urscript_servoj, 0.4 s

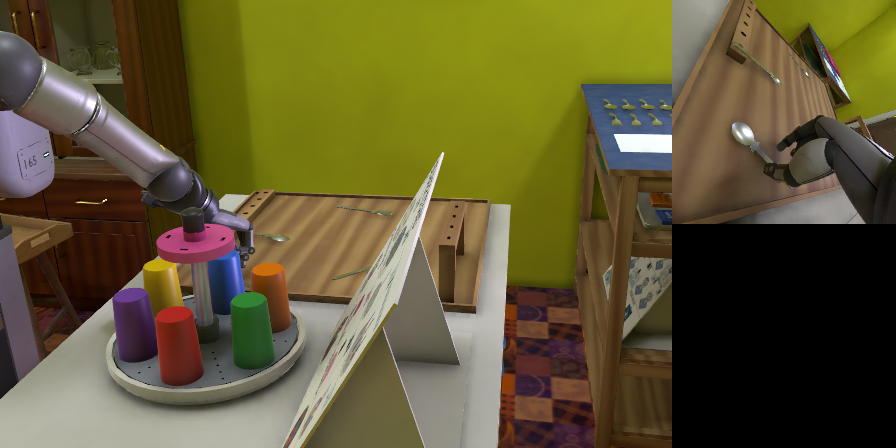R joints 118 28 39 117 -129 -19 63, 449 9 830, 3 -2 -100, 60 80 0, 11, tips 12 22 105, 13 56 105, 5 37 62, -8 33 55. Torso joints 725. Base. Camera 897 -1037 1336, -23 90 -37, 97 23 -4
servoj([2.0682, 0.4860, 0.6797, 2.0412, -2.2478, -0.3282, 1.0936])
rq_move(219)
set_thumb([0.012, 0.022, 0.105])
set_index([0.013, 0.056, 0.105])
set_middle([0.005, 0.037, 0.062])
set_ring([-0.008, 0.033, 0.055])
set_torso([0.725])
set_base([0.000, 0.000, 0.0000])

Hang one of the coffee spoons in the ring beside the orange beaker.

servoj([2.1712, 0.4586, 0.6397, 2.0640, -2.1469, -0.2844, 1.0630])
rq_move(218)
set_thumb([0.013, 0.022, 0.105])
set_middle([0.005, 0.036, 0.062])
set_ring([-0.008, 0.034, 0.055])
set_base([0.000, 0.000, 0.0002])
